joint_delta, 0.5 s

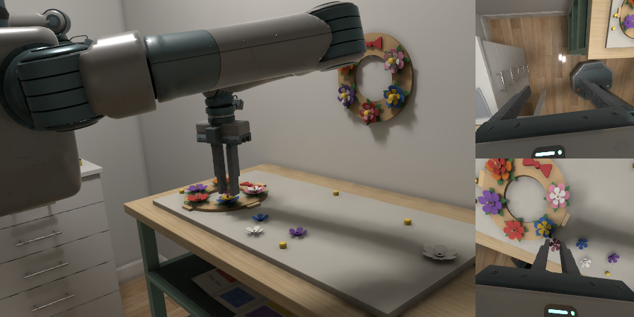R joints 96 29 -104 122 -91 78 -98, 477 -87 80, 0 0 -100, 19 -98 0, 26. L joints 17 113 -5 129 115 -87 34, 352 474 274, 0 0 -100, 0 -100 0, 128. Torso joints 679. Base. Camera -174 -881 401, 64 73 -23, 74 -67 -9

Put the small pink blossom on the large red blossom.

R487343520417512502575498 L499501502501502500501500 B500500500
